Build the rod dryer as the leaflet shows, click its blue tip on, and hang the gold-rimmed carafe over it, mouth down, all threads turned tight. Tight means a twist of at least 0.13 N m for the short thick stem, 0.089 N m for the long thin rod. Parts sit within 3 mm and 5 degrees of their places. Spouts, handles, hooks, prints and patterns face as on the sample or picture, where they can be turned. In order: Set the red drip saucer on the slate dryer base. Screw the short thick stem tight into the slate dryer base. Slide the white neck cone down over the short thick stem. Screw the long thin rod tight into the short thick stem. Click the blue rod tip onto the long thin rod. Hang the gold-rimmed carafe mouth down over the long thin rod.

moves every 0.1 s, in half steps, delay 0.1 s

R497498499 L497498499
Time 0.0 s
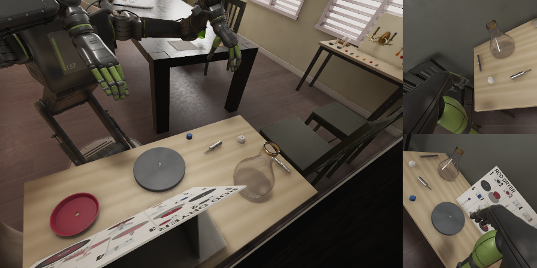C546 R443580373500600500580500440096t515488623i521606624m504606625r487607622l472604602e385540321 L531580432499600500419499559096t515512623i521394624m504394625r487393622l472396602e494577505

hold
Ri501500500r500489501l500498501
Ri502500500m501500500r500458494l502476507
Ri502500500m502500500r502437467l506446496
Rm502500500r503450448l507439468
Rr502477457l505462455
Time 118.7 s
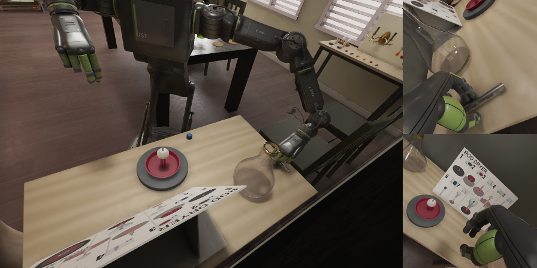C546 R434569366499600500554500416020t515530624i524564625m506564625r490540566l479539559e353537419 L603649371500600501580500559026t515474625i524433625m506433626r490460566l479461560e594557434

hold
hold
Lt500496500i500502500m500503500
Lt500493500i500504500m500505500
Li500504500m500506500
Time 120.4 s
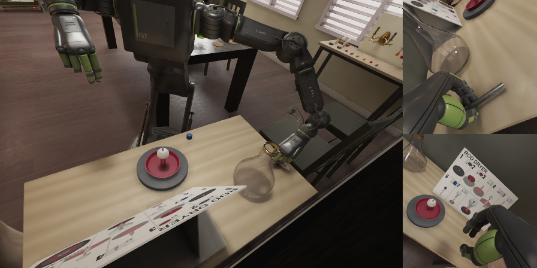C546 R434569366499600500554500416020t515530624i524564625m506564625r490540566l479539559e353537419 L603649371500600501580500559009t515465624i523441625m506441625r491460561l479461555e594557434

hold
L496476502r500499497l500499498
L496448502497500499500
L489418496488506503500
L479398492480514509500t501482493r499499499l500499498
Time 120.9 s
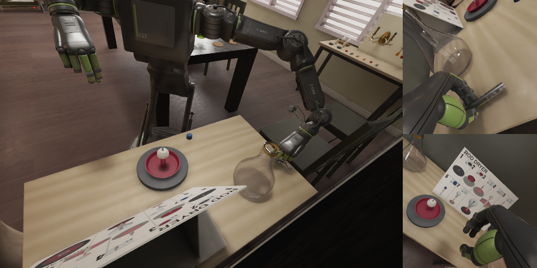C546 R434569366499600500554500416020t515530624i524564625m506564625r490540566l479539559e353537419 L603643371500600499581501559009t515465624i523441625m506441625r491459558l479460553e596554440

L473390488474518511500
L472390486472518512500
L471390484472520512500r500499499
L471390482473520514500
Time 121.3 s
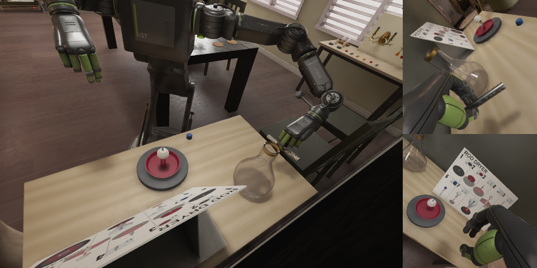C546 R434569366499600500554500416020t515530624i524564625m506564625r490540566l479539559e353537419 L597620367491598481587517546009t515465624i523441625m506441625r490459557l478459551e597552450

L473392483473520514500
L473392483472520512500
L471394484472522512500
L471394484472522512500
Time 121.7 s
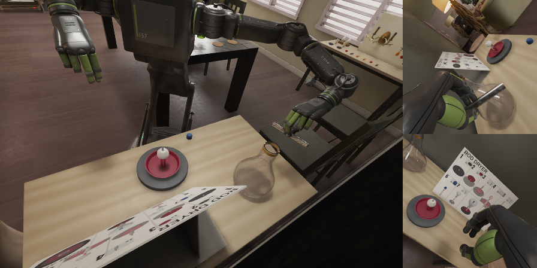C546 R434569366499600500554500416020t515530624i524564625m506564625r490540566l479539559e353537419 L591596362478591464590533527009t515465624i523441625m506441625r490458556l478459551e597552451

L471394484472520512500
L471394482474520511500
L463400485472522510500
L455408491472524510500
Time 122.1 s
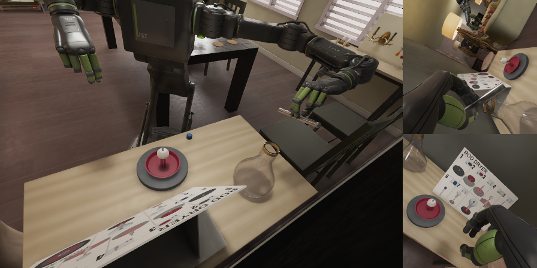C546 R434569366499600500554500416020t515530624i524564625m506564625r490540566l479539559e353537419 L584574357464580451590544505009t515465624i523441625m506441625r490458556l478459551e597551446

L443422498472524512500
L434436502472524512500
L421452510471524513500
L410466515471524513500
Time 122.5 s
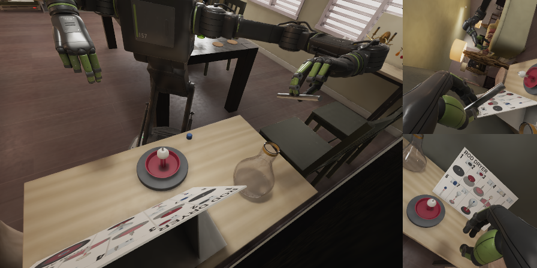C546 R434569366499600500554500416020t515530624i524564625m506564625r490540566l479539559e353537419 L571558356449565444585549479009t515465624i523441625m506441625r490458556l478459551e596551444

Re501500497 L403480522472524510500e502510510
L397490525473522509500
L394496528474522511500
L393502529474524511500
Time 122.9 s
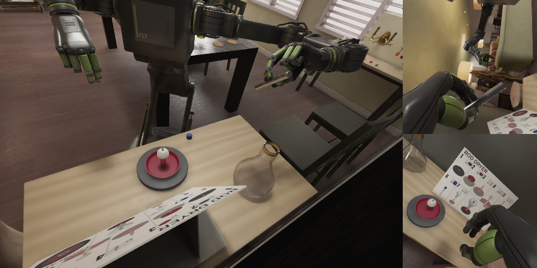C546 R434569366499600500554500416020t515530624i524564625m506564625r490540566l479539559e353537419 L549554360435548442575548455009t515465624i523441625m506441625r490458556l478459551e597552446

L392504527473524509500
L392508522473524509500
L398516516473524509500
L404526509473526507500
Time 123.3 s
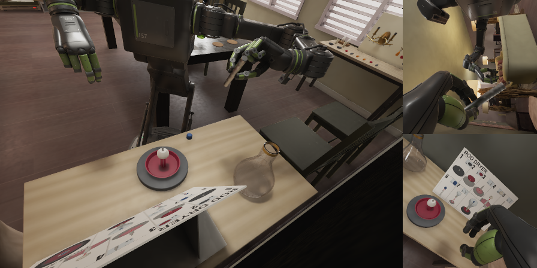C546 R434569366499600500554500416020t515530624i524564625m506564625r490540566l479539559e353537419 L525555364422532447562541433009t515465624i523441625m506441625r490458556l478459551e596552441

L410542499473526507500
L417552490473526507500e474498420
L428564479473526507500e465500408
L435574471471524508500e455508402
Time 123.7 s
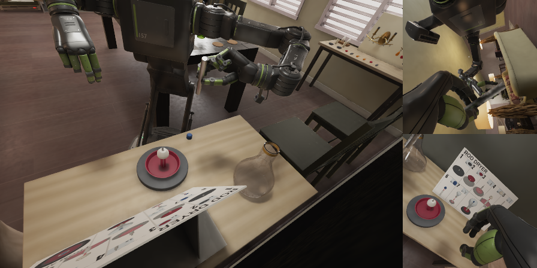C546 R434569366499600500554500416020t515530624i524564625m506564625r490540566l479539559e353537419 L506565363411518459545529416009t515465624i523441625m506441625r490458556l478459551e590551424

L439584465473524507500t500483494i499509497m499510496r500499500
L444588461472524506500
L448588459474524505500
L450586460474524505500
